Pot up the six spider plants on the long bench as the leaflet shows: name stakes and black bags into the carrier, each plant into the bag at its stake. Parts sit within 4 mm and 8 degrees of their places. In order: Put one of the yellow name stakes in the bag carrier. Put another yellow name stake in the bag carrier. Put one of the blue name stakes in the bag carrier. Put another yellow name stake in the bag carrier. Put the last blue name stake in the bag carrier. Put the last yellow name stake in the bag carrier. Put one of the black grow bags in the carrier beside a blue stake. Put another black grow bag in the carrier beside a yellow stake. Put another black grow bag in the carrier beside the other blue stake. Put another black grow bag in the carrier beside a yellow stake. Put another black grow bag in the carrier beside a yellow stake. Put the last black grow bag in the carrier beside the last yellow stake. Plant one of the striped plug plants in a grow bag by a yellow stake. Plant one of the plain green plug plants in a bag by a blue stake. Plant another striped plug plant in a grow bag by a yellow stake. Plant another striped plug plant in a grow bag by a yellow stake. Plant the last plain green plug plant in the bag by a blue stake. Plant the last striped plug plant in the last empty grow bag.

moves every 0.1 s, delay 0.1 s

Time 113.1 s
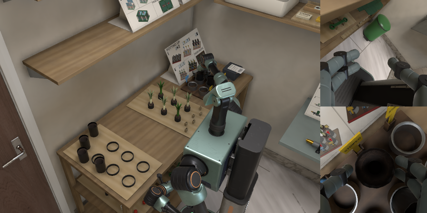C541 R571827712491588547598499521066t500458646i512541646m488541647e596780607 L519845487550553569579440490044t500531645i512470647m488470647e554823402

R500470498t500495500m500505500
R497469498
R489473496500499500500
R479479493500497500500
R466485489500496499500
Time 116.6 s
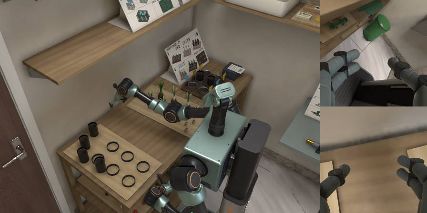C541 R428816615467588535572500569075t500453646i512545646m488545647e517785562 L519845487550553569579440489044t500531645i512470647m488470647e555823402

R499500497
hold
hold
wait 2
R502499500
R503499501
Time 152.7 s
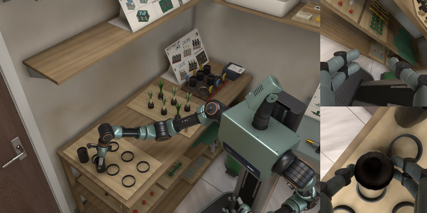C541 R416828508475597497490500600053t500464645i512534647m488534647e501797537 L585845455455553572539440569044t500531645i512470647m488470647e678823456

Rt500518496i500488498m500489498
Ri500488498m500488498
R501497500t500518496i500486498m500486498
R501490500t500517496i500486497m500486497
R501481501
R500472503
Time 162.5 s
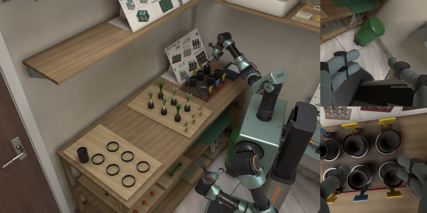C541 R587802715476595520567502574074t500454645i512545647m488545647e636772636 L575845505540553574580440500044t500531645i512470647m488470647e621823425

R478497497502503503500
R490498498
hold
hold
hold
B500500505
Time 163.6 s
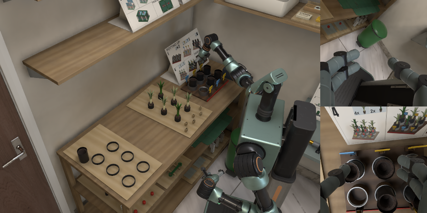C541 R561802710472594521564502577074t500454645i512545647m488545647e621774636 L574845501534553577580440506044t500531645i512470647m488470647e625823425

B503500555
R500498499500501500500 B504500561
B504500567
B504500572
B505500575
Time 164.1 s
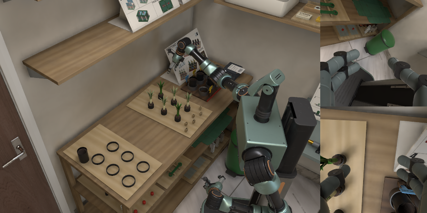C541 R512802690468594514545503589074t500454645i512545647m488545647e589774632 L572845490516553583576440524044t500531645i512470647m488470647e639823427

B505500577
B505500578
B505500579
B505500581
B504500579
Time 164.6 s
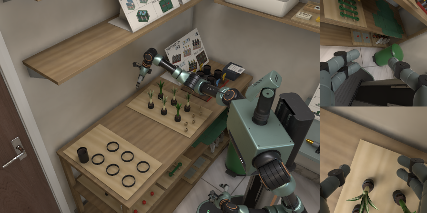C541 R457802647465594503517503599074t500454645i512545647m488545647e548774615 L574845474490553584565440546044t500531645i512470647m488470647e657823434

B504500574
B504500571
B504500567
B504500561
B504499554
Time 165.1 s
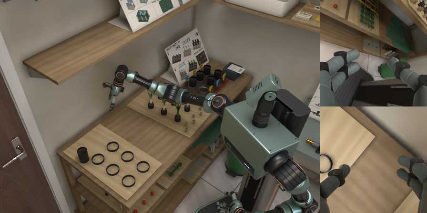C541 R420802596466594494489502599074t500454645i512545647m488545647e516774589 L580845461467553578550440562044t500531645i512470647m488470647e671823446

B503499547
B502500540
B502500531
B501500522
B501500513
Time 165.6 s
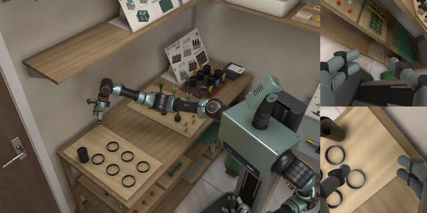C541 R406801563467594489474502596074t500454645i512545647m488545647e500774569 L585845455456553572540440569044t500531645i512470647m488470647e677823455

hold
hold
hold
hold
hold
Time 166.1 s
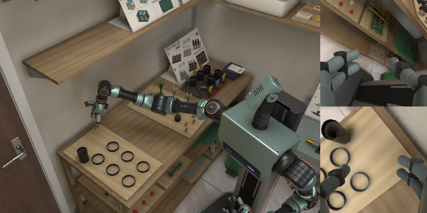C541 R404802560467594488472503596074t500454645i512545647m488545647e498774566 L585845454455553571539440570044t500531645i512470647m488470647e678823456

R497499491500502501500
R492500481499503503500
R487504470499505504500
R483508462500507505500
R482513457500507506500
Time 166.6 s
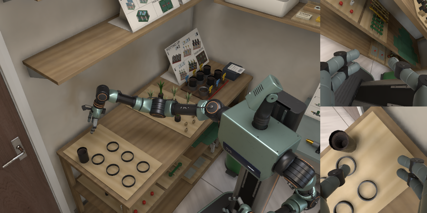C541 R399803550463592489478502598074t500454645i512545647m488545647e497776561 L585845454455553571539440570044t500531645i512470647m488470647e678823456

R482518457501506506500
R485521460501506505500
R488520463500505505500
R492516472500503504500
R495511481500502503500
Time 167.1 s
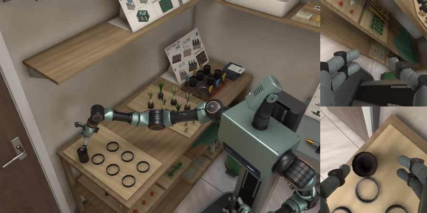C541 R390814529454588494489500599075t500454645i512545647m488545647e494782544 L585845454455553571539440570044t500531645i512470647m488470647e678823456

R498504491
hold
hold
R502499500
R502500500t500504500i500496500m500496500
R503505500t500505500i500497500m500497500
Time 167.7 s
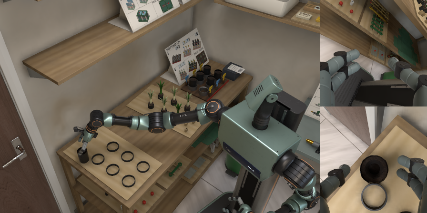C541 R389817525452588495490500599075t500454645i512545647m488545647e494783540 L585845454455553571539440570044t500531645i512470647m488470647e678823456

R504512500500501500500t500503500i500497500m500497500
R503516500t500505500i500496500m500496500
R502518500i500496500m500496500
R501517500t500505500i500495500m500495500
R501514500t500505500i500495500m500495500
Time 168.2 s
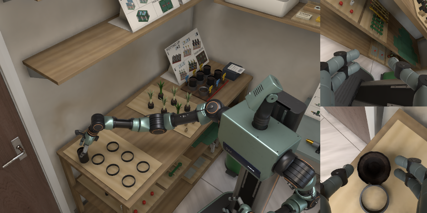C541 R390824525452588496491500600063t500460645i512540647m488540647e495786540 L585845454455553571539440570044t500531645i512470647m488470647e678823456

R501507499t500505500i500495500m500495500
Rt500505500i500495500m500495500
Rt500505500i500495500m500495500
R502498501t500503500i500498500m500498500
Rt500509498i500494499m500493499
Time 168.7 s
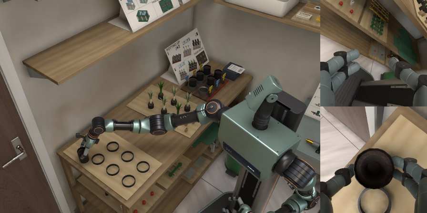C541 R390828525452588495491500600052t500465645i512535647m488535647e496787540 L585845454455553571539440570044t500531645i512470647m488470647e678823456

Rt500516496i500489498m500489498
Rt500517496i500488498m500487498
Rt500517496i500486497m500486497
hold
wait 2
R501497499
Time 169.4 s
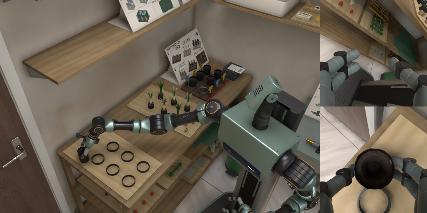C541 R390828525452588496491500600050t500467645i512534646m488534646e496787540 L585845454455553571539440570044t500531645i512470647m488470647e678823456

hold
hold
hold
R502489500
R502478500
R504465499
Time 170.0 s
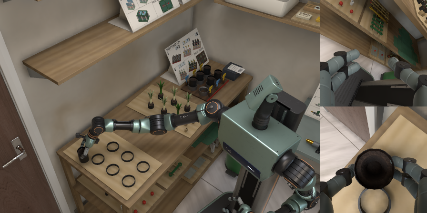C541 R390827525452588496491500600050t500467645i512534646m488534646e496787540 L585845454455553571539440570044t500531645i512470647m488470647e678823456

R507456497500499500500
R513451494500498500500
R519450490500498500500
R525454487499497500500
R529457485499496500500
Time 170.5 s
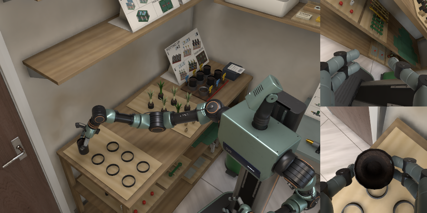C541 R394804522452587495489500599050t500467645i512534646m488534646e494784542 L585845454455553572539440570044t500531645i512470647m488470647e678823456

R532463484500496500500
R533470483500495500500
R528483486500496500500
R521492490500497499500
R512497494
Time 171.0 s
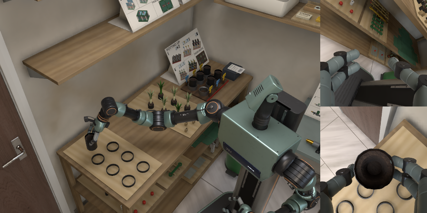C541 R410787514451587491481500598050t500467645i512534646m488534646e495785545 L585845454455553572539440570044t500531645i512470647m488470647e678823456

hold
hold
hold
hold
B500500496
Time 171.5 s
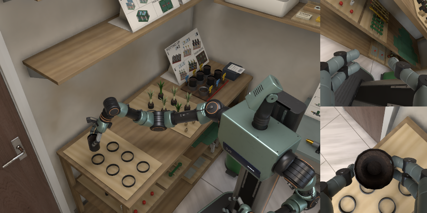C541 R413787512453587490480500598050t500467645i512534646m488534646e496786545 L585845454455553571539440570044t500531645i512470647m488470647e678823456

B500500489
B500499482
B500499474
B500498466
B500498458
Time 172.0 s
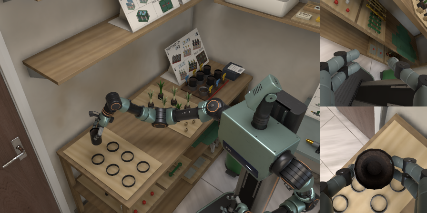C541 R414787526452587493486500599050t500467645i512534646m488534646e498786552 L582845457459553574543440567044t500531645i512470647m488470647e676823453

B500498452
B500498446
B500498440
B500498436
B500497431
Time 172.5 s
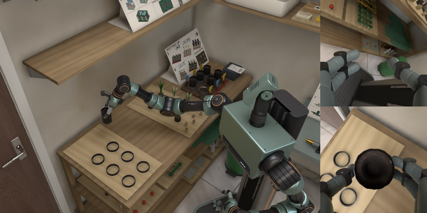C541 R424787568452587503506500600050t500467645i512534646m488534646e511786575 L575845466475553581556440557044t500531645i512470647m488470647e666823444

B500496426
B500497424
B500497422
B500497418
B500497419
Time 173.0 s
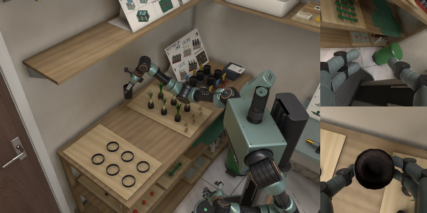C541 R452787623454587517535500594050t500467645i512534646m488534646e536786604 L567845482500553585570440538044t500531645i512470647m488470647e648823434

B499496418
B499496418
B500497421
B500497421
B500497426
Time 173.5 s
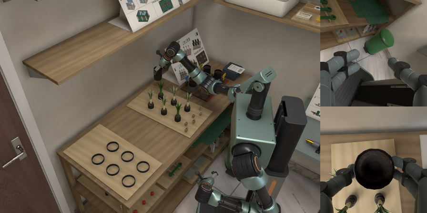C541 R499787670462587530562501578050t500467645i512534646m488534646e573786625 L564845500526553580579440514044t500531645i512470647m488470647e626823430

B500497429
B500497432
B500498436
B500498443
R500497498501500500500 B500498448
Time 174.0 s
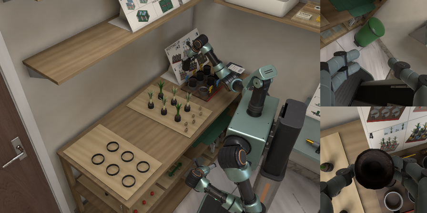C541 R547787696471587539580501559050t500467645i512534646m488534646e609786634 L566845515546553571580440494044t500531645i512470647m488470647e607823431

B500498453
B500498461
B500498467
B500499476
B500500483
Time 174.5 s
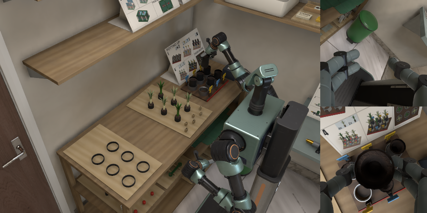C541 R579787706477587543589500546050t500467645i512534646m488534646e631786635 L569845524557553563578440481044t500531645i512470647m488470647e596823435

B500500491
hold
R500498498
hold
hold
R498500489500499500500
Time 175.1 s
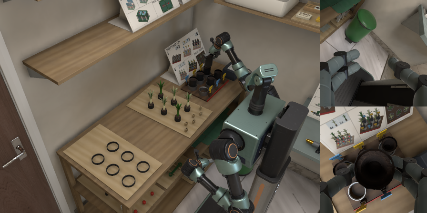C541 R583786707478587544590500544050t500467645i512534646m488534646e636786634 L570845525558553562577440479044t500531645i512470647m488470647e594823436

R494503478500498500500
R492512469500496500500
R491522465500496500500
R491533464500496499500
R491540466499497499500
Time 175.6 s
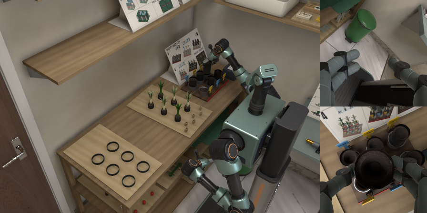C541 R579794693476587543587500549050t500467645i512534646m488534646e641792631 L570845525558553562577440479044t500531645i512470647m488470647e594823436

R493541470499497500500
R495540473
R497530480500498500500
R498519487
R499510493499499500500
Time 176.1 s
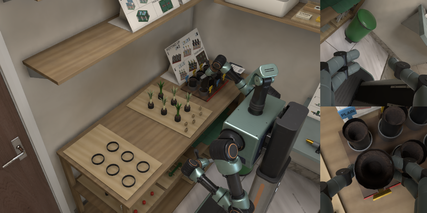C541 R576815679475588542585499553050t500467645i512534646m488534646e649805622 L570845525558553562577440479044t500531645i512470647m488470647e594823436

hold
R501499499
hold
R501499498
R500505499
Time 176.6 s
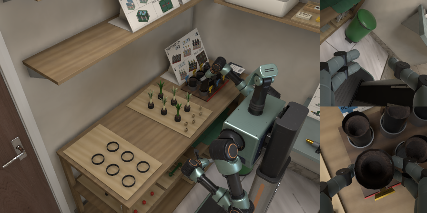C541 R576817679475588541585500553050t500467645i512534646m488534646e650806621 L570845525558553562577440479044t500531645i512470647m488470647e594823436

R500511499
R500515499
R501516499500500501500
R501515498
R501512499t500513497i500490498m500490498
